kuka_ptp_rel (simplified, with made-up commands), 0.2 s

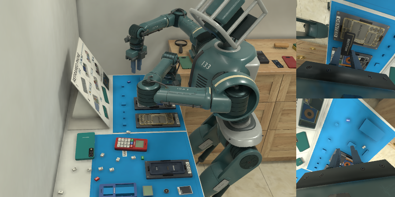R joints 91 78 -89 121 -89 92 -91, 367 -337 130, 0 0 -100, -71 -71 0, 30. L joints 87 -11 -93 106 -93 88 27, 233 -125 92, 0 1 -100, 100 1 0, 28. Torso joints 354. Base. Camera 461 1214 1032, -8 -82 -57, -100 8 3

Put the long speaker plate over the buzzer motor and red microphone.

R: PTP_REL {A1 -0.04, A2 0.18, A3 -0.01, A4 -0.02, A5 0.00, A6 -0.10, A7 -0.19}
L: PTP_REL {A1 0.00, A2 -0.19, A3 -0.02, A4 -0.19, A5 0.03, A6 0.05, A7 0.00}
L: GRIP(25.8)
SET_base({forward -0.9, left -4.8, turn_left 0.00})
